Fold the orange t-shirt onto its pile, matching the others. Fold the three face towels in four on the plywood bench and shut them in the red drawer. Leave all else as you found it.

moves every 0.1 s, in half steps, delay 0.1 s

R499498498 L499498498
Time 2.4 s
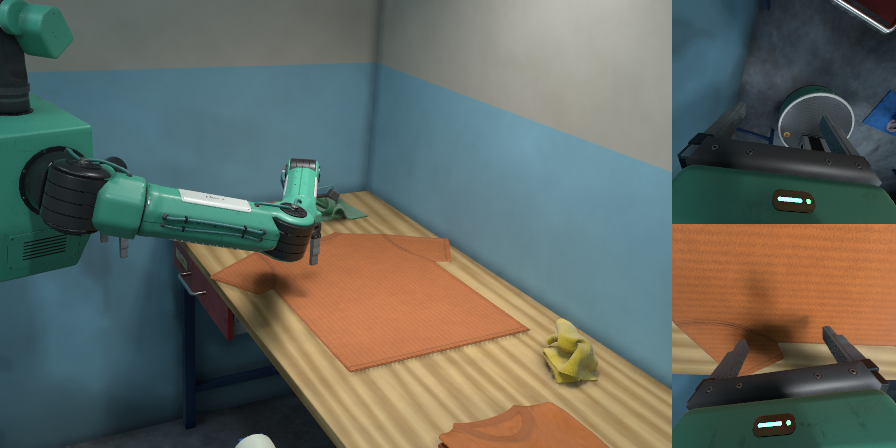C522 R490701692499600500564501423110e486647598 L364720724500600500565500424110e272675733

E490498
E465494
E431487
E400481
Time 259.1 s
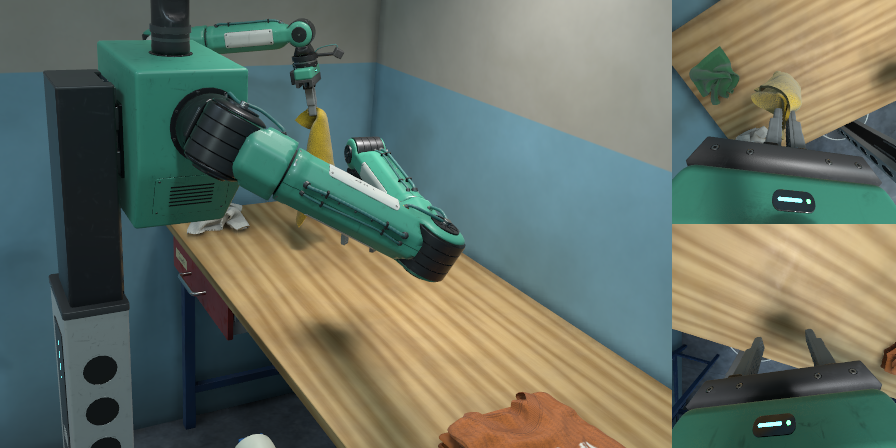C522 R525672646500600500587500451062e552633557 L494627762521598496484500401007e390587765

hold
hold
hold
hold
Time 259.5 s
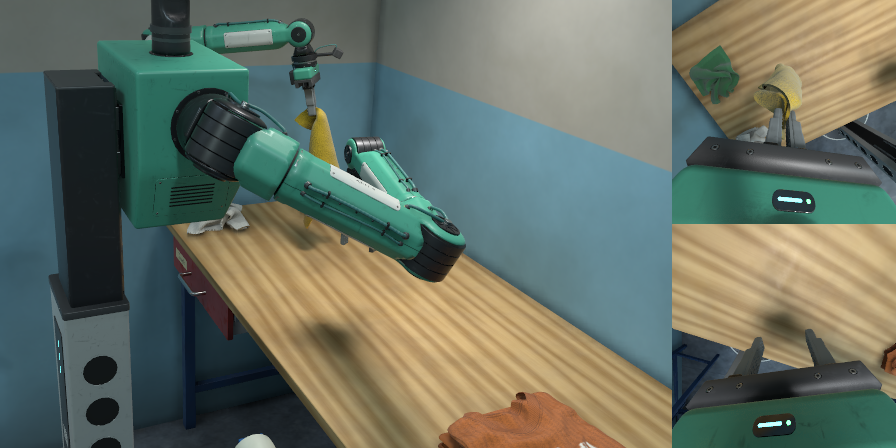C522 R525672646500600500587500451062e552633557 L494627762521598496484500401007e390587765

E497498
E484486
E469473
E465469
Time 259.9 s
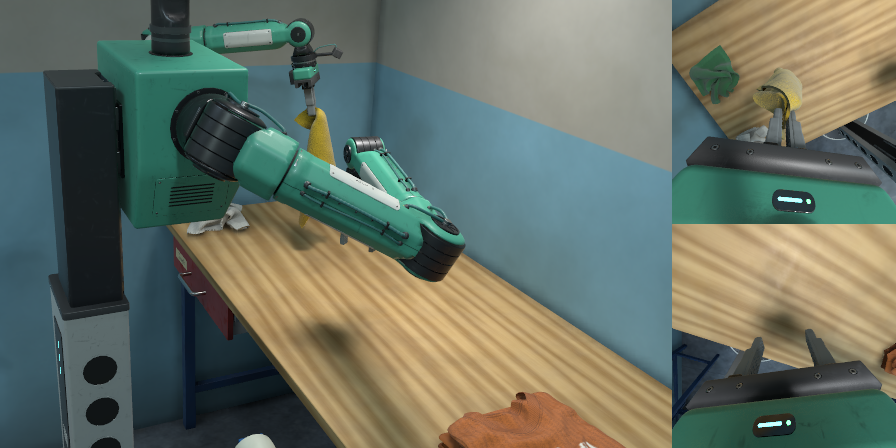C522 R525672646500600500587500451062e552633557 L494627762521598496484500401007e390587765

hold
hold
hold
hold
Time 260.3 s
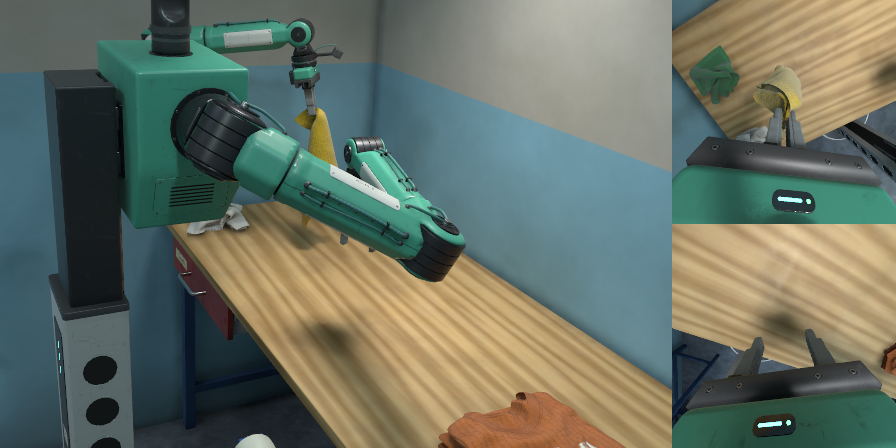C522 R525672646500600500587500451062e552633557 L494627762521598496484500401007e390587765

hold
hold
hold
hold
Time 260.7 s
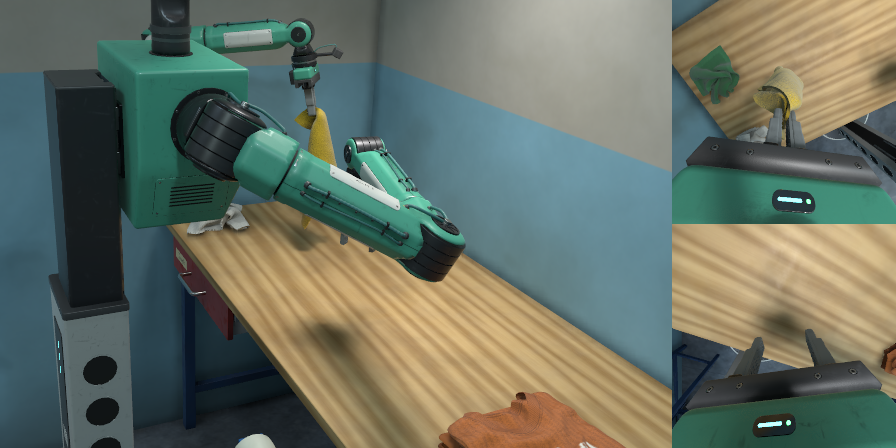C522 R525672646500600500587500451062e552633557 L494627762521598496484500401007e390587765

hold
hold
hold
hold
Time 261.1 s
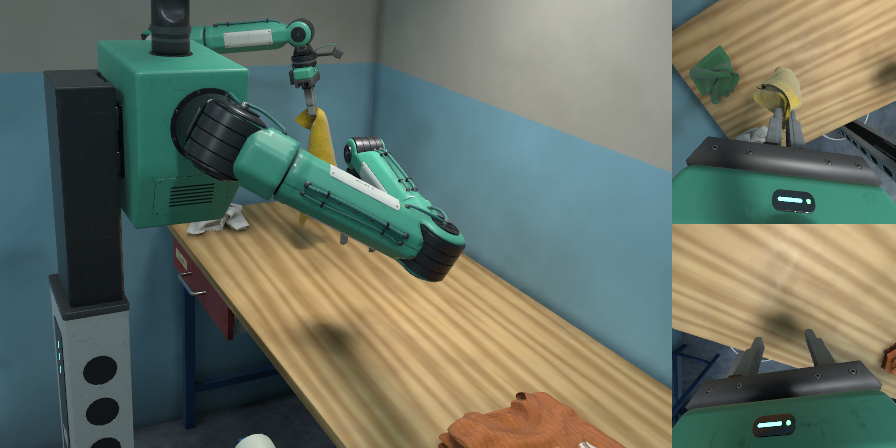C522 R525672646500600500587500451062e552633557 L494627762521598496484500401007e390587765

hold
hold
hold
hold
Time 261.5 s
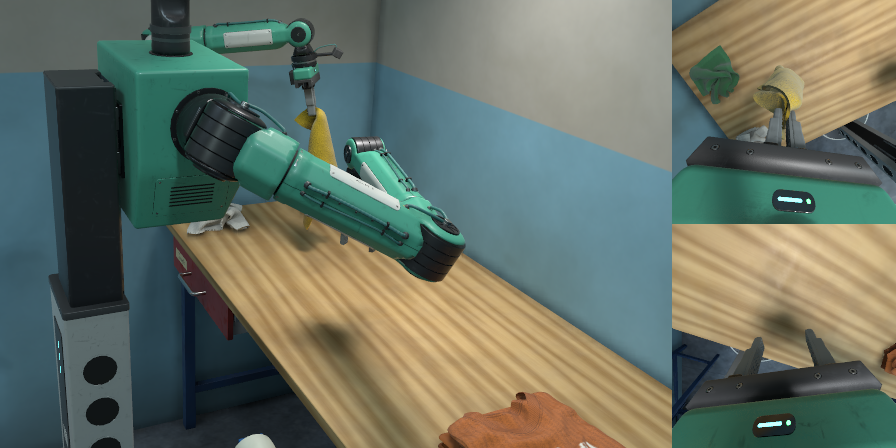C522 R525672646500600500587500451062e552633557 L494627762521598496484500401007e390587765

hold
hold
hold
hold
